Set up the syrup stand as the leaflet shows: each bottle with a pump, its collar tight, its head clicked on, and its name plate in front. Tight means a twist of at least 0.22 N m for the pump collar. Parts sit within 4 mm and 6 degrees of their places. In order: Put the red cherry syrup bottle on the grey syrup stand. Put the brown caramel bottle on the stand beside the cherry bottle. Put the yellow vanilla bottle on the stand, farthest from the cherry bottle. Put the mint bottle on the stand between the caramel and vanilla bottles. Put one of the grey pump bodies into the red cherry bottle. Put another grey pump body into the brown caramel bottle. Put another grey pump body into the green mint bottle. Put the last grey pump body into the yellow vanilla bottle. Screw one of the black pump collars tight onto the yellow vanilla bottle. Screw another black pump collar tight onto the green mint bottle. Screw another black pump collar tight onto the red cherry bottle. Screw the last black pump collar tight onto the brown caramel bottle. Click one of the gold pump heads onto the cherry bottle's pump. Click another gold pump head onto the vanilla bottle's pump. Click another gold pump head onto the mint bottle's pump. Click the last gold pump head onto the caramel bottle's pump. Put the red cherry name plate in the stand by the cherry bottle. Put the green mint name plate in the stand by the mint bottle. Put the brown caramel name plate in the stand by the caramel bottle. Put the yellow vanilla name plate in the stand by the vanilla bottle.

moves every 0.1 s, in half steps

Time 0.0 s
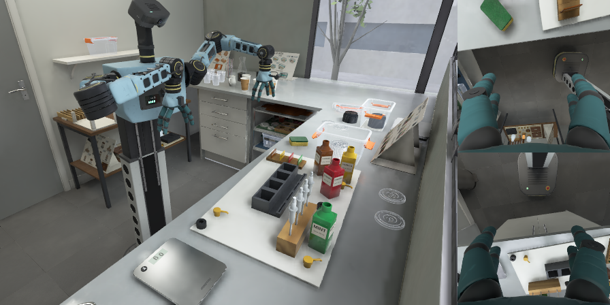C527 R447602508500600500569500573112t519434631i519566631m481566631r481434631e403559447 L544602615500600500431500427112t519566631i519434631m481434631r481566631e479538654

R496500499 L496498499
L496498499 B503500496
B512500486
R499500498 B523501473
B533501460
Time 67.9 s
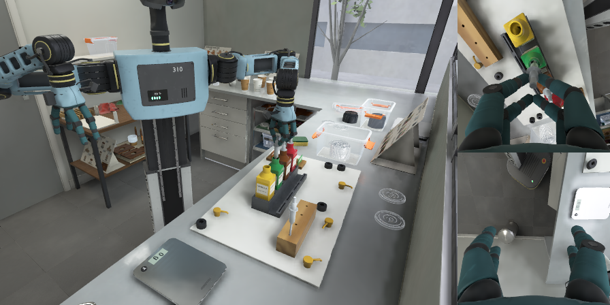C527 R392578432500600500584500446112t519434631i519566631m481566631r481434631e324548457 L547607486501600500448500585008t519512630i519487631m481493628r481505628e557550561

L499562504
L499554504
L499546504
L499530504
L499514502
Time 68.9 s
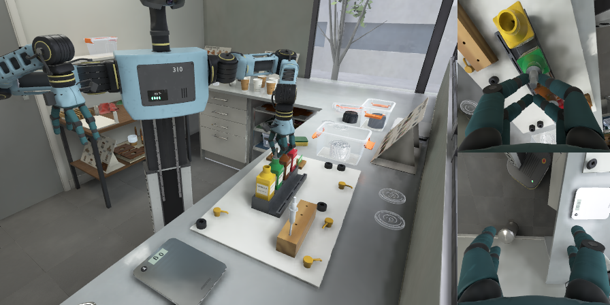C527 R392578432500600500584500446112t519434631i519566631m481566631r481434631e324548457 L547619486501600500448501585009t519512630i519487631m481493628r481506628e557550561

L498496501t500502500i500498500m500498500r500502500
L498496501t500504500i500496500m500496500r500504500
Lt499508500i500492500m500492501r500510501
L499494502m500491502r500512502
L499478502i500495500m500492502r500510502
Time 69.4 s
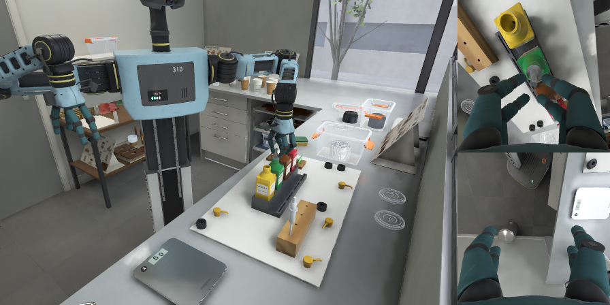C527 R392578432500600500584500446112t519434631i519566631m481566631r481434631e324548457 L547618486501600500448501585024t518520631i519480631m481484630r481515630e557550561

L499458502t500504501i500495500m500491502r500510502e498504506
L499440496500496500500t500503500m500493501r500507501
L499434481500492500500
L499448446500486500500r500503500
L499468408500480500500e534510401
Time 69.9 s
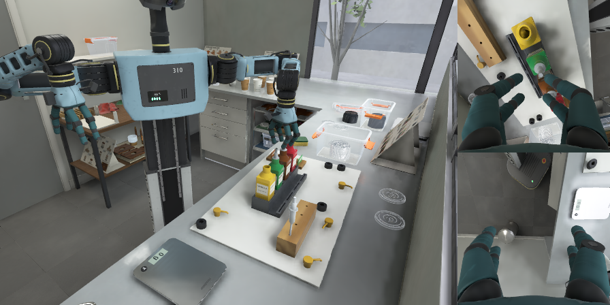C527 R392578432500600500584500446112t519434631i519566631m481566631r481434631e324549456 L547607482501600499444501583031t518524631i519476631m481477631r481523631e558551558

L498482379500476500500m500499500e534510370
L498486365500474500500e525504358
L498486358500474500500
L499484356498474499500
L496484358496474499500
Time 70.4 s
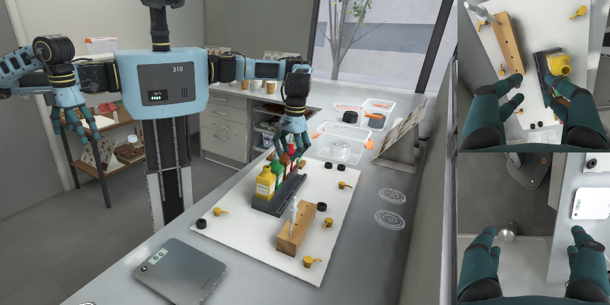C527 R392578432500600500584500446112t519434631i519566631m481566631r481434631e324548457 L548603449499600501428499569032t518524631i519476631m481476631r481524631e563553527

L496486358497474497500
L498490358497474497500
L498496365497474497500
L497524391496472499500
L499550423496474499500
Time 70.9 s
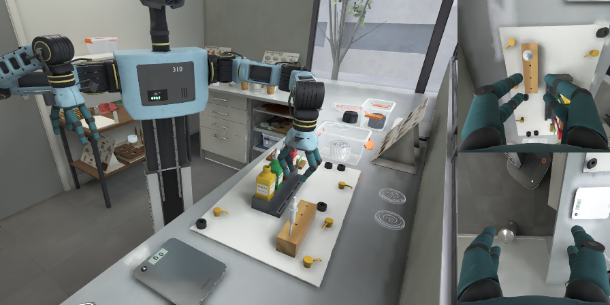C527 R392578432500600500584500446112t519434631i519566631m481566631r481434631e324548457 L547604420499600501415499553032t518524631i519476631m481476631r481524631e554553498

L501564461497482497500
L502558486
L502538501
hold
hold
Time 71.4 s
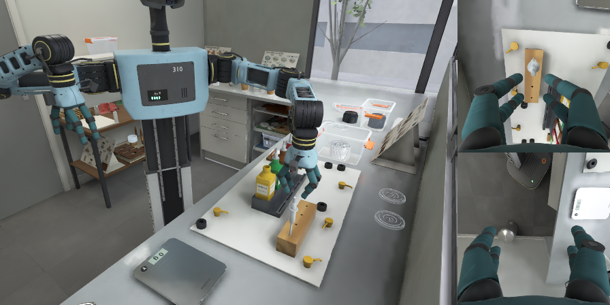C527 R392578432500600500584500446112t519434631i519566631m481566631r481434631e324548457 L547613416501600500412500548032t518524631i519476631m481476631r481524631e550557493

hold
hold
L501520502499498502500t500495500i500505500m500505500r500495500
L501538502
L501550502t500499500i500504499m500502500r500498500
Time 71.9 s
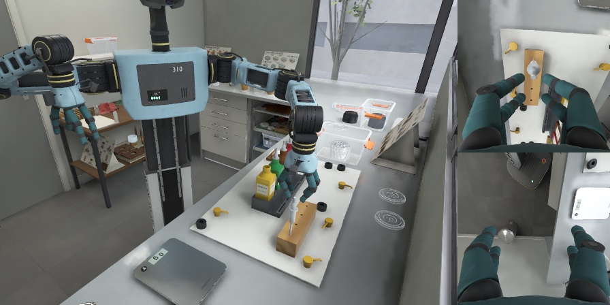C527 R392578432500600500584500446112t519434631i519566631m481566631r481434631e324548457 L547618416500600500412500547024t518520631i519479631m481480631r481520631e550559493

L499548502t500496499i500509498m500508498r500492498
L499534502t500498500i500504499m500503500r500497500
Lt500495499i500507498m500507498r500493498
Lt500501501i500497501m500498501r500502501
Lt500496501i500503501m500503501r500497501
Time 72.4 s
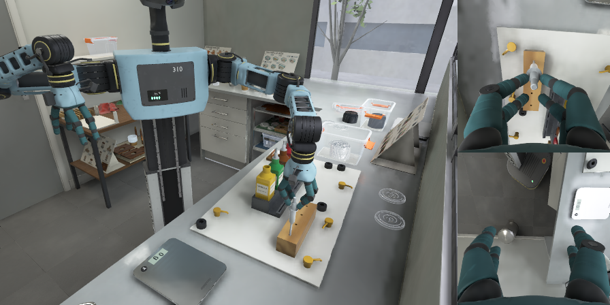C527 R392578432500600500584500446112t519434631i519566631m481566631r481434631e324548457 L547623416500600500412500547017t518517631i519484630m481484630r481516630e550561493

hold
Lt500495500m500504501
Lt500495500i500505500m500505500r500495500
Lt500497499i500504499m500503499r500497499
Lt500494497i500509496m500507496r500493496
